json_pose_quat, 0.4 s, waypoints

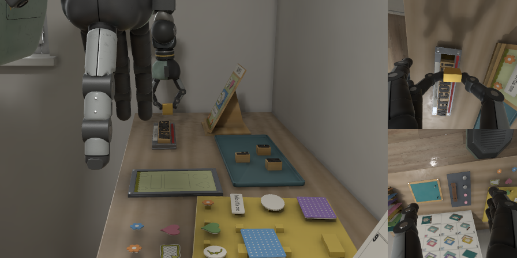R 365 -480 292, 0 0 -100, 0 100 0, 126, tips 0 -75 145, 23 74 147, 0 74 147, -23 74 147. L 368 555 85, 4 7 -100, 99 10 4, 26, tips 0 23 144, 23 -79 145, 0 -21 146, -23 -83 143. Base. Camera 434 -887 398, 1 96 -26, 100 -1 1
{"right": {"position": [0.365, -0.480, 0.292], "rotation": [0.001, 0.000, -1.000, -0.001], "gripper": 0.126, "thumb": [0.000, -0.075, 0.145], "index": [0.023, 0.074, 0.147], "middle": [0.000, 0.074, 0.147], "ring": [-0.023, 0.074, 0.147]}, "left": {"position": [0.368, 0.555, 0.085], "rotation": [0.009, -0.668, -0.743, -0.037], "gripper": 0.026, "thumb": [0.000, 0.023, 0.144], "index": [0.023, -0.079, 0.145], "middle": [0.000, -0.021, 0.146], "ring": [-0.023, -0.083, 0.143]}, "base": [0.000, 0.000, 0.000]}

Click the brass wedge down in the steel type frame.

{"right": {"position": [0.366, -0.481, 0.292]}, "left": {"position": [0.356, 0.571, 0.070], "rotation": [0.010, -0.684, -0.729, -0.038], "gripper": 0.012, "thumb": [0.000, -0.001, 0.134], "index": [0.023, -0.078, 0.145], "middle": [0.000, 0.014, 0.129], "ring": [-0.023, -0.088, 0.140]}}
